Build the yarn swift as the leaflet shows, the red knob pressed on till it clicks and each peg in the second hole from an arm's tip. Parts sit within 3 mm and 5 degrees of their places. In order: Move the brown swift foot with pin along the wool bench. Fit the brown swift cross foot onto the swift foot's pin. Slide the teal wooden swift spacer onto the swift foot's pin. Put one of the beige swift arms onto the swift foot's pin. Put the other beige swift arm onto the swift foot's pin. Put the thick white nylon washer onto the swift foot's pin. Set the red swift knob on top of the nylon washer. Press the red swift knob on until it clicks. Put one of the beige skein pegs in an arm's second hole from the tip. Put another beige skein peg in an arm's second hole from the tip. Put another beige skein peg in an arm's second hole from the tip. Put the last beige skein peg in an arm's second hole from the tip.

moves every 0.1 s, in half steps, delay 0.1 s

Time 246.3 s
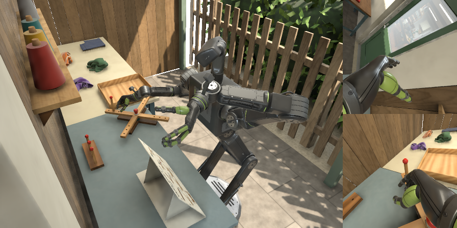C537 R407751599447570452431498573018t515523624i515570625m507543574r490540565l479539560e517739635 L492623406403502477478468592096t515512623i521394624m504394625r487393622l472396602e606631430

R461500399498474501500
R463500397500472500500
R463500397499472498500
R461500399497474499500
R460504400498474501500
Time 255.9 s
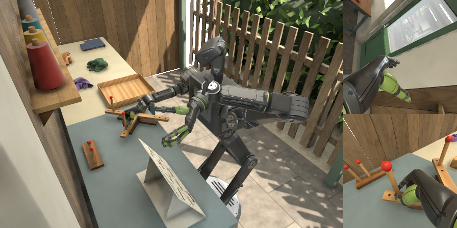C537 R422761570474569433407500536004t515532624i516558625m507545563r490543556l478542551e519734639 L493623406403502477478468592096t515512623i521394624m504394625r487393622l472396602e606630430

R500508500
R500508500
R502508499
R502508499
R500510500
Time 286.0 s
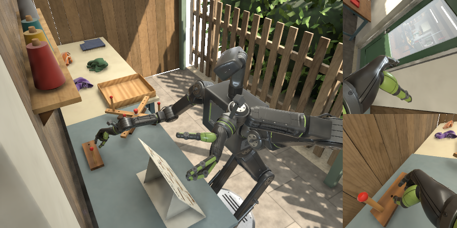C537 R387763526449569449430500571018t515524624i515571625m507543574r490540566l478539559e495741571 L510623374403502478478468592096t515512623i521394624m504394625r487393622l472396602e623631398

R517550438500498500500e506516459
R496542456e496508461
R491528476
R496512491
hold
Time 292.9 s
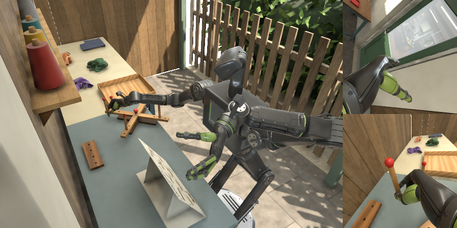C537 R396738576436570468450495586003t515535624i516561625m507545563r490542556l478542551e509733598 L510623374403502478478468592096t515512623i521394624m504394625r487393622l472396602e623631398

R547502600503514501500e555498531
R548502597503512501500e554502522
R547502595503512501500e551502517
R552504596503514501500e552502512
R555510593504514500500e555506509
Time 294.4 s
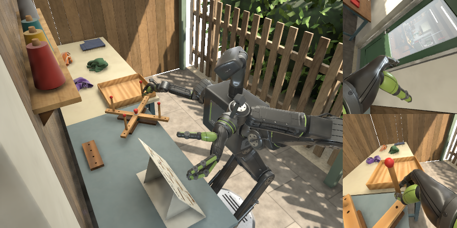C537 R443752650428569496483488598003t515535624i516561625m507545563r490542556l478542551e555736605 L510623374403502478478468592096t515512623i521394624m504394625r487393622l472396602e623631398

R506528504
hold
R499502498
hold
hold
hold
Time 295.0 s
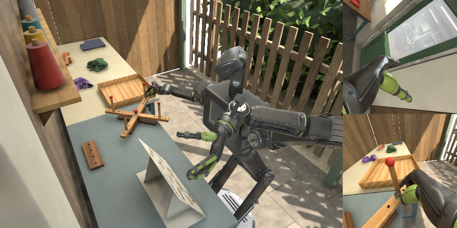C537 R446758653428569497484487598003t516535624i516561625m507545563r490543556l478542551e557738603 L510623374403502478478468592096t515512623i521394624m504394625r487393622l472396602e623631398

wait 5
R499502496
R498502494
hold
hold
hold
R492506497501500504500
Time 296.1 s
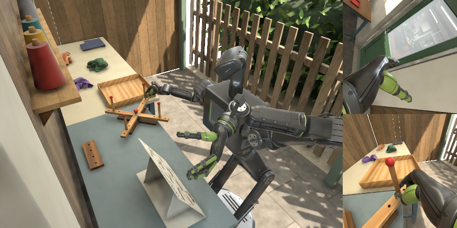C537 R446758653428569497484487598003t516535624i516561625m507545563r490543556l478542551e557738603 L510623374403502478478468592096t515512623i521394624m504394625r487393622l472396602e623631398

R485512493501500508500
R489510494
R494504496
hold
hold
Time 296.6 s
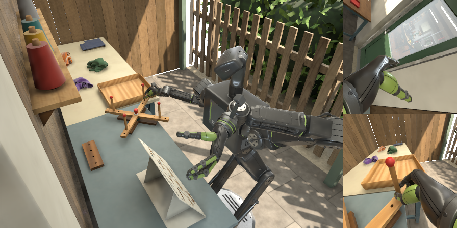C537 R444759652425566497485487598003t516535624i516561625m507545563r490543556l478542551e555740601 L510623374403502478478468592096t515512623i521394624m504394625r487393622l472396602e623631398

hold
hold
Rt502513496i502486495
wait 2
R502502499
R503502501499500498500
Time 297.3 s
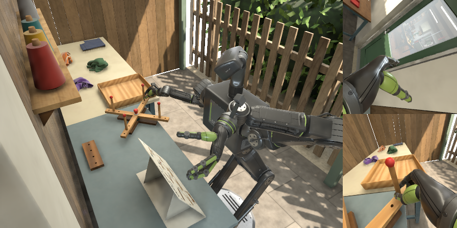C537 R443760652425566497485487598003t516534624i515561625m507545563r490543556l478542551e555740601 L510623374403502478478468592096t515512623i521394624m504394625r487393622l472396602e623631398

R501506502
R500506500
R499508498
R499508498
R499508498
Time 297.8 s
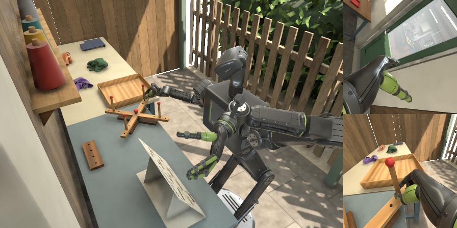C537 R444761652426567497485487598003t516534624i516561625m507545563r490543556l478542551e555740601 L510623374403502478478468592096t515512623i521394624m504394625r487393622l472396602e623631398

R501508497
R501508497
R499506498
hold
R499502498
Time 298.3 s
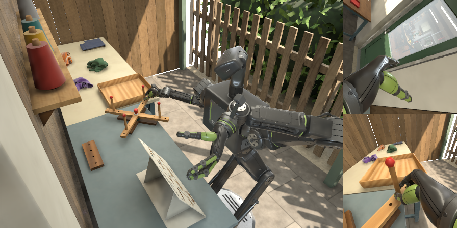C537 R444762652426567497485487598003t516534624i516561625m507545563r490543556l478542551e555741600 L510623374403502478478468592096t515512623i521394624m504394625r487393622l472396602e623631398

hold
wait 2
R499504498
R499508498
R499512498
R499512498
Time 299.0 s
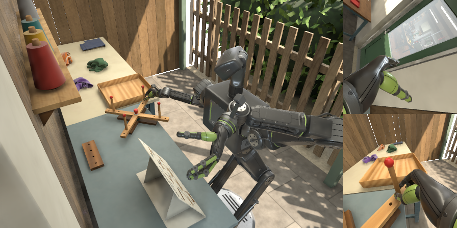C537 R444763652426567497485487598003t516534624i516561625m507545563r490543556l478542551e555741600 L510623374403502478478468592096t515512623i521394624m504394625r487393622l472396602e623631398

R499510498
hold
R501504497
hold
hold
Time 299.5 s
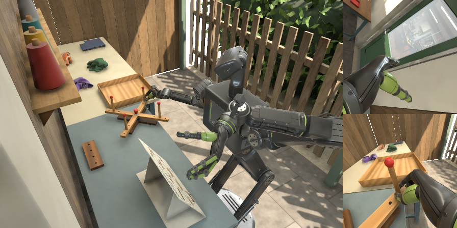C537 R444765652426567497485487598003t516534624i515561625m507545563r490543556l478542551e554742599 L510623374403502478478468592096t515512623i521394624m504394625r487393622l472396602e623631398

hold
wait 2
R501502497500502500500
R503502497
R503502497500502500500
hold
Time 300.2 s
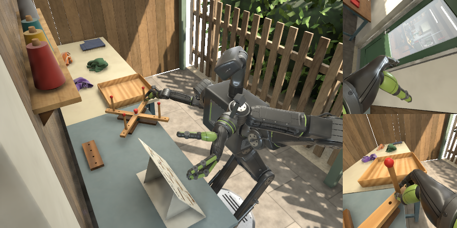C537 R444765652426567498486487598003t516535624i515561625m507545563r490543556l478542551e554742599 L510623374403502478478468592096t515512623i521394624m504394625r487393622l472396602e623631398

hold
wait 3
Rt501507498i501493498
Rt501500500i500499500
Rt500498500i500502500
Rt500496500i500504500
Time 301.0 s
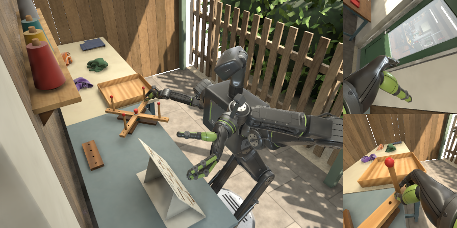C537 R444765652426567498486487598004t516534624i515562625m507545563r490543556l478542551e555743598 L510623374403502478478468592096t515512623i521394624m504394625r487393622l472396602e623631398

Rt500490500i500509500m500500502r500499502l500499501
Rm500500504r500497503l501497503
Rt500494500i500504500m500500506r500498506l501498505
Rt499498500m499500506r500499504
Rm499500505r500500503l500500502
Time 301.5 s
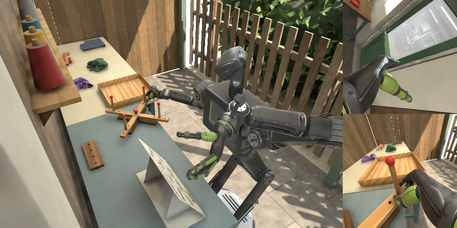C537 R444765652426567498486487598018t516524624i515571625m507545567r490540559l479539554e554743598 L510623374403502478478468592096t515512623i521394624m504394625r487393622l472396602e623631398

Rm500499504r500500502l500500502
Rm500499504r500500502
Rm500500502r500500502
Rm500500501r500500502l500500502
Rr500500502
Rr500500502
R511498500l501500501
